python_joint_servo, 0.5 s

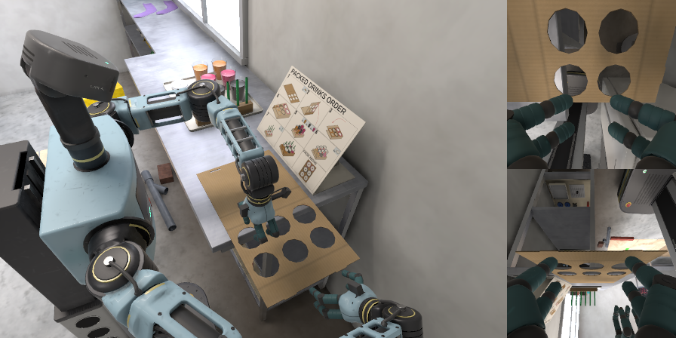R joints 98 63 -121 71 -30 75 -16, 494 -314 953, -5 72 -69, -100 -8 -1, 83, tips 19 -50 131, 19 50 131, -19 50 131, -19 -50 131. L joints 97 -2 -94 87 -83 86 4, 377 -109 1000, 0 0 -100, 8 -100 0, 38, tips 19 27 112, 19 -27 112, -19 -27 112, -19 27 112. Torso joints 718. Base. Camera 177 -540 1698, 28 66 -70, 92 -38 1
right.servo_j([1.715, 1.100, -2.119, 1.246, -0.518, 1.303, -0.275])
right.gripper.move(0.083)
right.move_thumb(0.019, -0.050, 0.131)
right.move_index(0.019, 0.050, 0.131)
right.move_middle(-0.019, 0.050, 0.131)
right.move_ring(-0.019, -0.050, 0.131)
left.servo_j([1.688, -0.043, -1.634, 1.518, -1.451, 1.507, 0.063])
left.gripper.move(0.038)
left.move_thumb(0.019, 0.027, 0.112)
left.move_index(0.019, -0.027, 0.112)
left.move_middle(-0.019, -0.027, 0.112)
left.move_ring(-0.019, 0.027, 0.112)
torso.move(0.718)
base.move(0.000, 0.000, 0.000)

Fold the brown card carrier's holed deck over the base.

right.move_thumb(0.019, -0.050, 0.132)
left.servo_j([1.618, -0.053, -1.709, 1.520, -1.518, 1.431, 0.075])
left.move_thumb(0.019, 0.027, 0.111)
left.move_index(0.019, -0.027, 0.111)
left.move_middle(-0.019, -0.027, 0.111)
left.move_ring(-0.019, 0.027, 0.111)
